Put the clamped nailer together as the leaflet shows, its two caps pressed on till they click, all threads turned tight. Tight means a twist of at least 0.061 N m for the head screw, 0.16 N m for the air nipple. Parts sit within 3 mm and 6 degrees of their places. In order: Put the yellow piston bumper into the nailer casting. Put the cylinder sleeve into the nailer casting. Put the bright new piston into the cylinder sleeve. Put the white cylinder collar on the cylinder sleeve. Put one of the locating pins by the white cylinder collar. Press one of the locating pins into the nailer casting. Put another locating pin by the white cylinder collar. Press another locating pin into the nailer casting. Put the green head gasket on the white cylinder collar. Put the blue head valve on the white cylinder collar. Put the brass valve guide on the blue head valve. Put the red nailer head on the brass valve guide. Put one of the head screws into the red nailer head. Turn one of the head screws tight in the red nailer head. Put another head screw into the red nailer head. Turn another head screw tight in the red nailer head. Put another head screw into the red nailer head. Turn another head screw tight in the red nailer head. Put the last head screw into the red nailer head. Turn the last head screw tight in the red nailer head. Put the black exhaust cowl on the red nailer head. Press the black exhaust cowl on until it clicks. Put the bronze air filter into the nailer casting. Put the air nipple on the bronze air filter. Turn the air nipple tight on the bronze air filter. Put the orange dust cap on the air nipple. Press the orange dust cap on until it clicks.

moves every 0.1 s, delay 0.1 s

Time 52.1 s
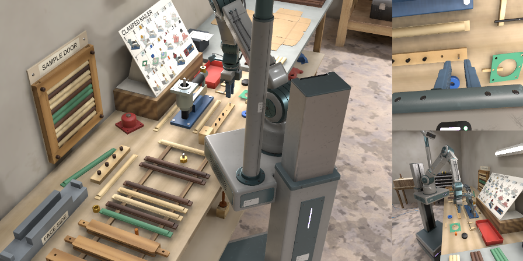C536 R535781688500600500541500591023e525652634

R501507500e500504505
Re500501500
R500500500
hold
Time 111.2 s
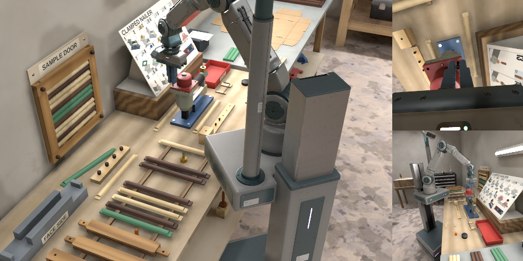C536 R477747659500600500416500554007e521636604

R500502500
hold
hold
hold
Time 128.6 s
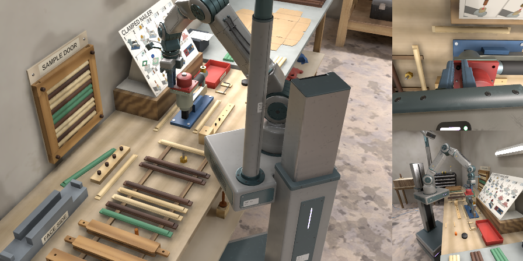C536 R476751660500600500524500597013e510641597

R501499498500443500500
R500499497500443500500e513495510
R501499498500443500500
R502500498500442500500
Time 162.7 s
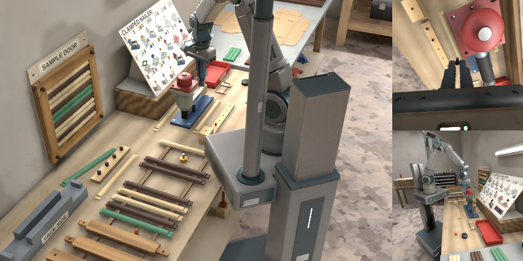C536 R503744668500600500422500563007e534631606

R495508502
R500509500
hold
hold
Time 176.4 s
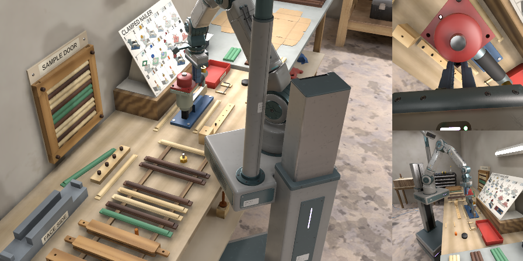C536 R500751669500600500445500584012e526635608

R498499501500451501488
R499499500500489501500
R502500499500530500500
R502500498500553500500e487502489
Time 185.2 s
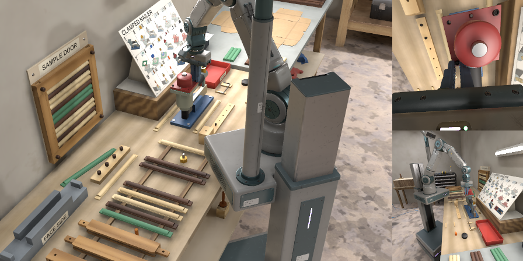C536 R500751669500600500411500545007e530634611

R502500498500550500500e488501490
R502500498500555499500
R501500498500555499500
R501500498500554500500
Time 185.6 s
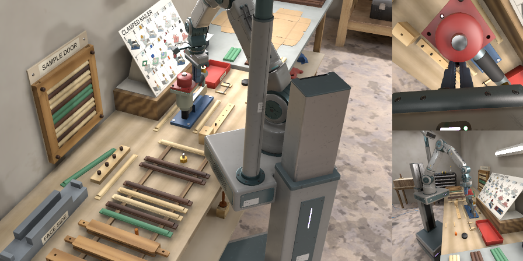C536 R500751669500600500460500592007e527635608

R500500498500554500500e485504488
R500500498500550500500
R500500499500532500500
R500500500500513500500
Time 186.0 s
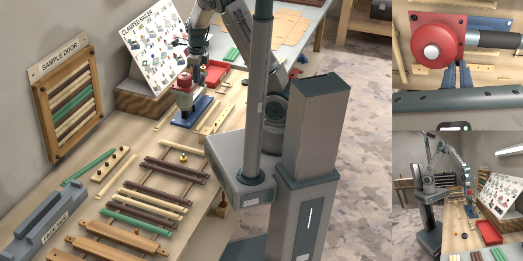C536 R500751668500600500534500594007e521636603

hold
hold
R500500502500478500510
R501500503500456500506
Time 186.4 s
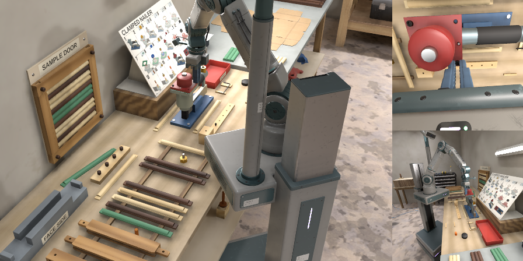C536 R500751668500600500534500594007e520636603

R500500503500446500500e513496509
R500499502500446500500
R499499501500446500500
R499500502500446500500
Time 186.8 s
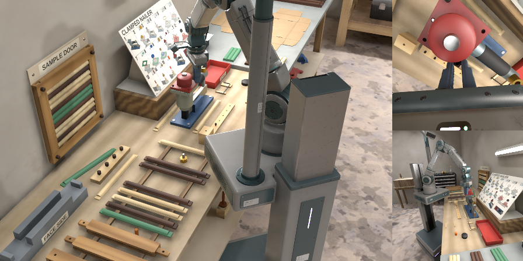C536 R500751669500600500459500591013e525635607

R499500502500446500500e510498508
R498499501500454501487
R499499500500491501500
R501500499500532500500
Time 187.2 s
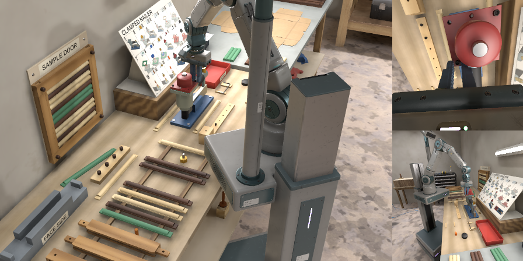C536 R500751669500600500411500546007e530634611

R502500498500553500500e487502489
R502500498500557500500
R501500498500558500500
R501500498500558499500
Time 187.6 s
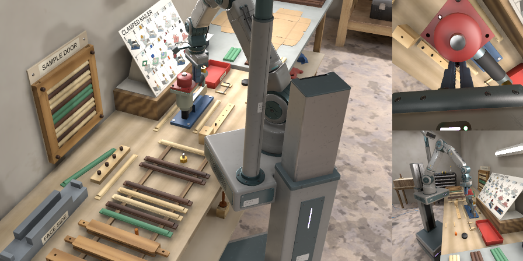C536 R500751668499600500465500594007e526635607

R500500498500557499500e483505488
R500500499500550500510
R500500500500511500505
R501500501500469500500
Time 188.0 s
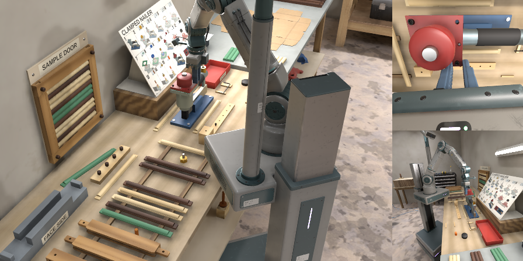C536 R500751668500600500536500593017e521636603

R501500503500447500500e512496510
R500500502500443500500
R499500502500442500500
R499500502500442500500
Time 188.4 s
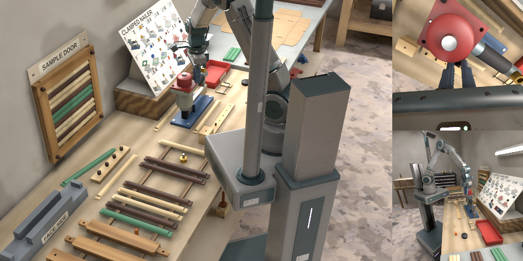C536 R500751668500600500464500593012e525635606

R499500502500443500500e512498509
R498499501500451500488
R499499500500489500500
R501500499500531500500
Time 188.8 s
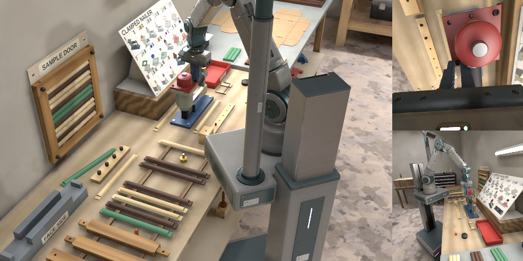C536 R500751669500600500411500546007e530634611

R502500498500553500500e488502490
R502500498500557500500
R501500498500557500500
R501500498500557500500e485504489
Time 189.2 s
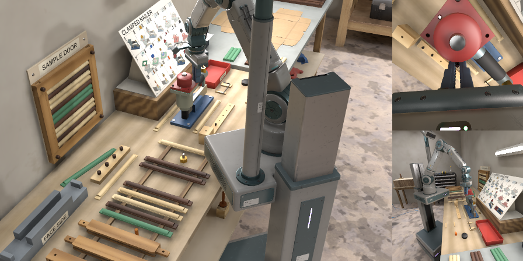C536 R500751668500600500465500594007e527635608

R500500498500557500500
R500500499500550500510
R500500500500512500505
R501500501500470500500e506498505
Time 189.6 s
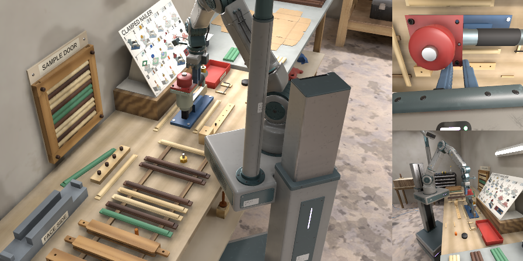C536 R500751668500600500536500593017e521636603

R501500502500447500500
R500500502500442500500
R499500503500442500500
R499500503500442500500
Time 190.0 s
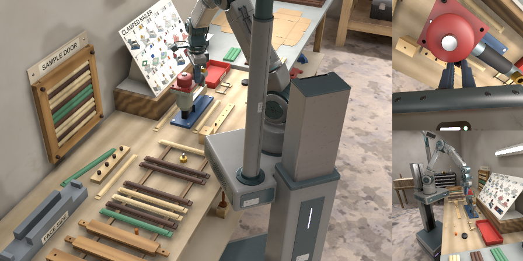C536 R500751668500600500464500593012e525635607

R498499502500443500500e511498508
R498499501500450500488
R500500499500489500500
R502500499500531500500
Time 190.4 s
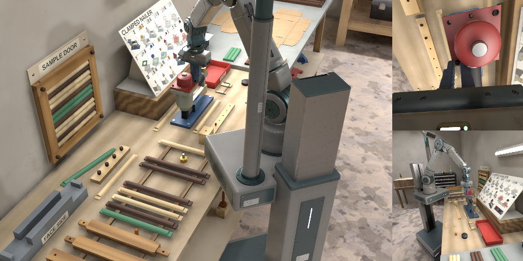C536 R500751669500600500411501546007e530634611

R502500498500553500500e488501490
R502500498500558500500
R501500498500558500500
R501500498500557500500e485504488
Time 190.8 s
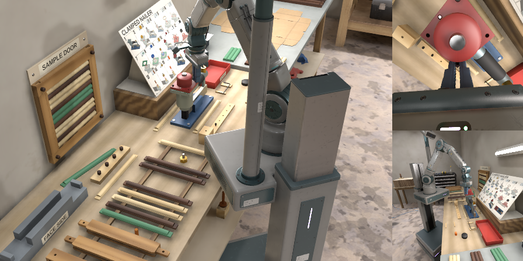C536 R500751668500600500465500594007e527635608

R500500498500557500500
R500500499500550499510
R500500500500511500506
R501500502500469500500
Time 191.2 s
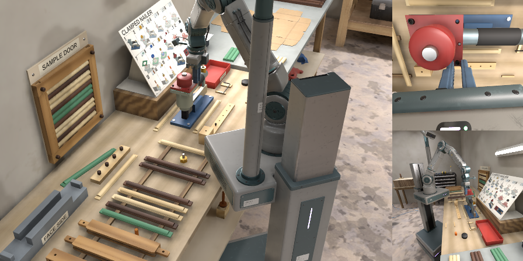C536 R500751668500600500536500593017e521636603

R501500502500447500500e512496509
R500500502500443500500
R498500502500442500500
R499500503501442500500
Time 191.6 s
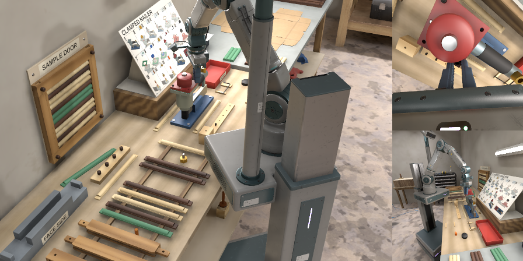C536 R500751668500600500464500593013e525635607

R499500502500443500500e512498508
R499499501500450500487
R499499500500487500500
R501499499500528500500
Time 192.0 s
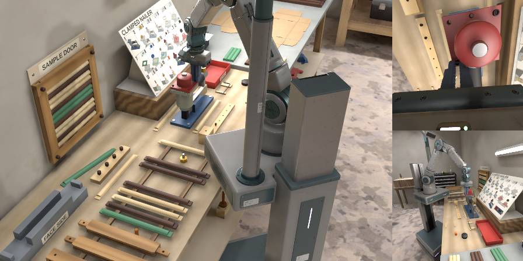C536 R500751669500600500411500545007e530634611

R502499498500550500500e488501491
R502499498500555500500
R501499498500555500500
R501499498500554500500e487503489
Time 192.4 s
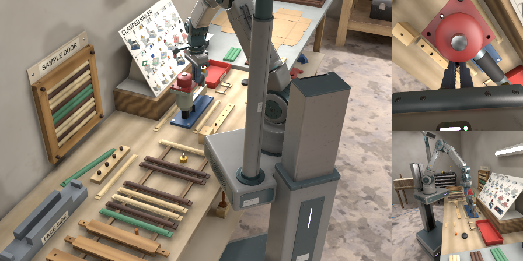C536 R500751669500600500461500592007e527635608

R500499498500554500500
R500499499500550500500
R500499499500532500500
hold
